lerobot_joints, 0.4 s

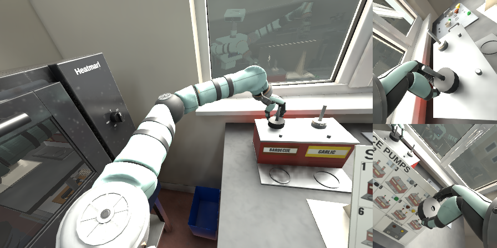R joints 115 71 -82 75 134 -77 18, 633 -235 297, 0 1 -100, 83 56 0, 47, tips 12 9 105, 19 69 105, 6 69 105. L joints 90 67 -67 72 111 -68 21, 678 295 152, -1 0 -100, -92 40 1, 14, tips 5 -29 102, 17 -63 105, 4 -49 103. Torso joints 180. Base. Head 54 26. Camera 160 81 497, 43 72 -54, 79 -59 -17
{"right_j1.pos": 115.3, "right_j2.pos": 71.1, "right_j3.pos": -82.4, "right_j4.pos": 74.8, "right_j5.pos": 133.6, "right_j6.pos": -77.0, "right_j7.pos": 17.7, "right_grip.pos": 58, "right_thumb_x.pos": 12.4, "right_thumb_y.pos": 9.3, "right_thumb_z.pos": 104.5, "right_index_x.pos": 19.4, "right_index_y.pos": 69.0, "right_index_z.pos": 105.5, "right_middle_x.pos": 5.7, "right_middle_y.pos": 68.9, "right_middle_z.pos": 105.5, "left_j1.pos": 89.9, "left_j2.pos": 66.9, "left_j3.pos": -66.8, "left_j4.pos": 71.9, "left_j5.pos": 111.0, "left_j6.pos": -67.8, "left_j7.pos": 20.7, "left_grip.pos": 18, "left_thumb_x.pos": 4.5, "left_thumb_y.pos": -28.7, "left_thumb_z.pos": 102.5, "left_index_x.pos": 17.5, "left_index_y.pos": -62.7, "left_index_z.pos": 105.0, "left_middle_x.pos": 4.4, "left_middle_y.pos": -48.6, "left_middle_z.pos": 103.5, "t1.pos": 180.5, "forward.pos": 0.0, "left.pos": 0.0, "turn_left.pos": 0.0, "pan.pos": 53.7, "tilt.pos": 26.0}

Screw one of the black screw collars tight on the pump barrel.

{"right_j1.pos": 115.5, "right_j2.pos": 71.8, "right_j3.pos": -82.4, "right_j4.pos": 75.9, "right_j5.pos": 133.5, "right_j6.pos": -76.9, "right_j7.pos": 18.2, "right_grip.pos": 40, "right_thumb_x.pos": 13.2, "right_thumb_y.pos": 29.2, "right_thumb_z.pos": 101.6, "right_index_x.pos": 18.5, "right_index_y.pos": 59.0, "right_index_z.pos": 104.5, "right_middle_x.pos": 5.7, "right_middle_y.pos": 58.5, "right_middle_z.pos": 103.4, "left_j1.pos": 90.4, "left_j2.pos": 52.4, "left_j3.pos": -54.4, "left_j4.pos": 40.4, "left_j5.pos": 140.1, "left_j6.pos": -97.8, "left_j7.pos": -30.1, "left_grip.pos": 0, "left_thumb_x.pos": 14.0, "left_thumb_y.pos": -44.3, "left_thumb_z.pos": 97.8, "left_index_x.pos": 19.0, "left_index_y.pos": -54.2, "left_index_z.pos": 103.5, "left_middle_x.pos": 4.6, "left_middle_y.pos": -45.1, "left_middle_z.pos": 101.9, "t1.pos": 180.5, "forward.pos": 0.2, "left.pos": -0.2, "turn_left.pos": -0.1, "pan.pos": 53.7, "tilt.pos": 26.0}
